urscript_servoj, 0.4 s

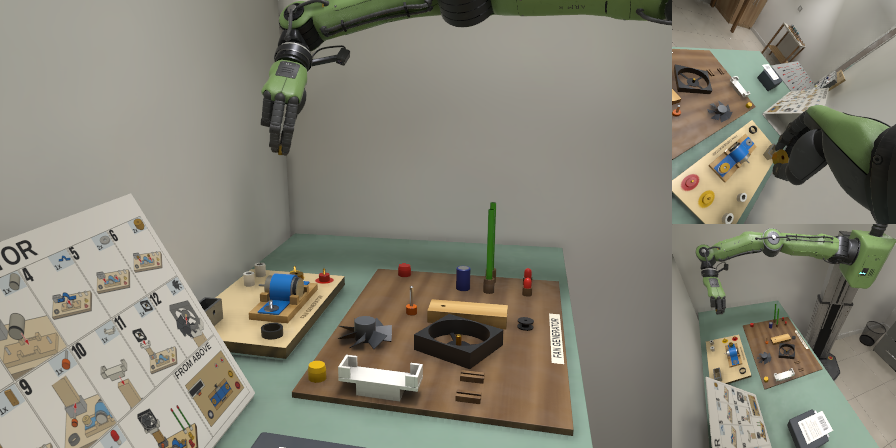R joints -49 100 27 75 67, 341 -730 280, 14 -16 -98, 83 55 3, 16, tips 15 30 124, 24 61 126, 6 61 125, -10 44 55. Torso joints 806. Base. Camera 1097 4 428, -74 -61 -27, -63 78 -3
servoj([-0.8573, 1.7509, 0.4636, 1.3123, 1.1729])
rq_move(211)
set_thumb([0.015, 0.030, 0.124])
set_index([0.024, 0.061, 0.126])
set_middle([0.006, 0.061, 0.125])
set_ring([-0.010, 0.044, 0.055])
set_torso([0.806])
set_base([0.000, 0.000, 0.0000])

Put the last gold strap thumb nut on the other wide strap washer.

servoj([-0.8563, 1.7513, 0.4645, 1.3117, 1.1730])
rq_move(251)
set_thumb([0.017, 0.046, 0.119])
set_index([0.022, 0.051, 0.122])
set_middle([0.006, 0.054, 0.123])
set_base([0.000, 0.000, 0.1560])
